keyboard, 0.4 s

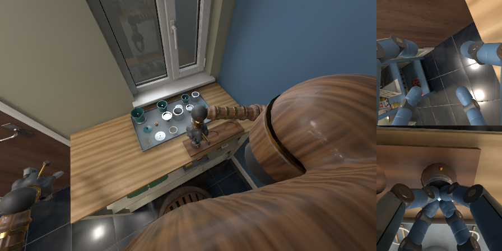R 55 762 387, 0 100 0, -96 0 27, 5, tips 0 -13 179, 13 0 179, 0 12 179, -12 0 179. L -759 704 115, -63 71 32, 67 29 68, 90, tips 0 55 179, 54 0 179, 0 -55 179, -54 0 179. Base. Head -29 57. Camera 859, 0 83 55, 100 0 0

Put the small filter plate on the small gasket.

R> f9 x5 ring -1 -1 0
